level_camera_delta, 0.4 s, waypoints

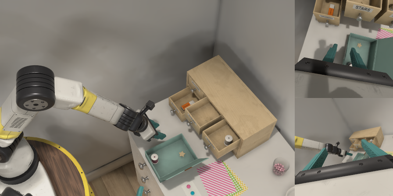R -23 1107 366, 20 18 96, 91 34 -25, 110. L -31 1426 743, 43 87 24, 47 1 -88, 43. Camera 2350, -4 85 53, 100 5 0

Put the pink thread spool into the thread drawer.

R500500500500500500500 L468529428496502508500
